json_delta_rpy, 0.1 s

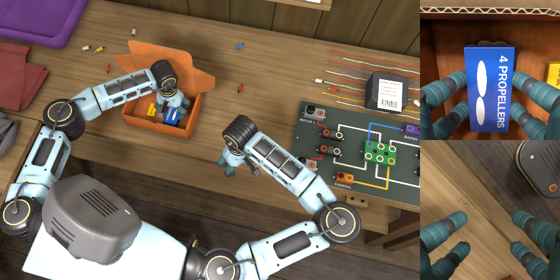R 397 -205 126, 0 0 -100, -76 65 0, 43, tips 18 -30 131, 19 29 131, -19 30 131, -19 -30 131. L 566 57 45, 0 0 -100, 3 100 0, 39, tips 19 27 131, 19 -28 131, -19 -28 131, -19 27 131. Base. Camera 11 -263 1181, 38 14 -91, 25 -97 -4

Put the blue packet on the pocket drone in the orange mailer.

{"left": {"position": {"x": 0.3, "y": 0.6, "z": -0.8}, "grip": 0.22}}
